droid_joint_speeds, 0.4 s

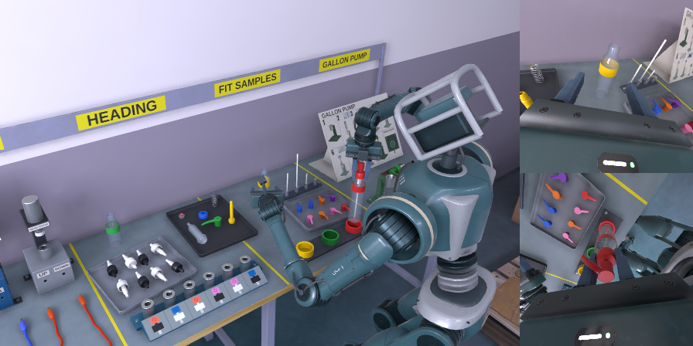R joints 111 34 -87 121 113 -94 150, 326 -87 237, 0 0 -100, -88 -47 0, 30. L joints 30 20 -25 93 -121 40 -26, 618 69 125, 69 -68 -24, -70 -71 0, 76. Torso joints 346. Base. Camera -304 1161 1052, 56 -65 -51, -75 -66 0

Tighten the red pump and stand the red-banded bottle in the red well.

[-0.05, 0.01, -0.04, 0.05, -0.07, 0.04, 0.02, 0.78, 0.00, 0.00, 0.00, 0.00, 0.00, 0.00, 0.00, 0.31, 0.000, 0.000, 0.000, 0.000]
